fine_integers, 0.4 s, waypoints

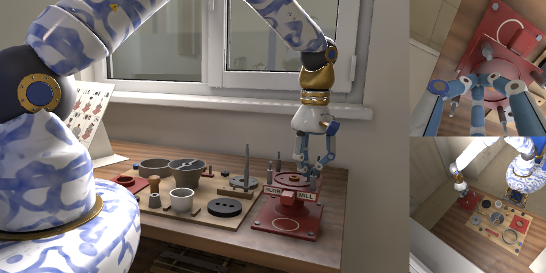R 506 -300 108, 0 0 -100, -1 100 0, 1, tips 0 -8 146, 8 4 146, -7 4 146. Camera -244 -387 352, 89 41 -23, 42 -91 0
50576,-29993,10760,-234,31397,31,61,0,-830,14590,790,427,14587,-667,373,14627

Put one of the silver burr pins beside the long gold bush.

50570,-29628,11035,-231,31395,30,3,0,277,13986,-713,-394,13668,738,-413,13731
